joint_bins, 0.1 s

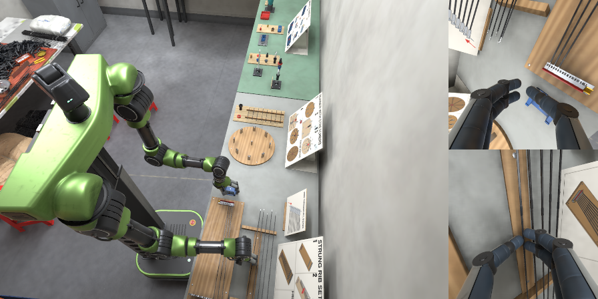R joints 0 7 83 2 -100 11, 557 -233 835, 49 -10 -87, 85 -16 50, 0, tips 0 -8 145, 12 9 147, -12 8 147. L joints -14 -7 108 13 -104 23, 470 107 897, 54 -8 -84, -83 -20 -52, 8, tips 0 13 145, 12 -12 146, -12 -12 146. Torso joints 729. Base. Camera 474 -470 2178, -4 55 -83, 100 2 -3

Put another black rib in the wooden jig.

127 123 140 128 121 129 0 128 128 128 128 128 128 128 128 128 128 128 128 128 128 128 18 128 128 128 128 128 128 128 128 128 128 128 128 128
